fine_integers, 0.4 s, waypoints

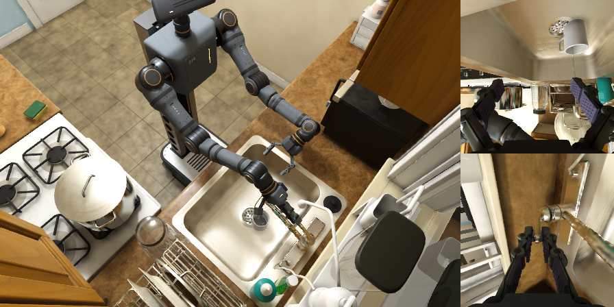R 816 -237 1109, 84 0 -55, -55 0 -84, 15. L 600 -54 973, -19 -76 -62, 97 -24 0, 106. Camera 826 -609 2156, -30 35 -89, 75 66 1
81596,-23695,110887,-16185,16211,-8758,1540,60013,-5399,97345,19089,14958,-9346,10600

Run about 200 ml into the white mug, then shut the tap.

79834,-23676,108806,-14449,14438,-10372,0,60026,-5368,97338,19084,14936,-9335,10600
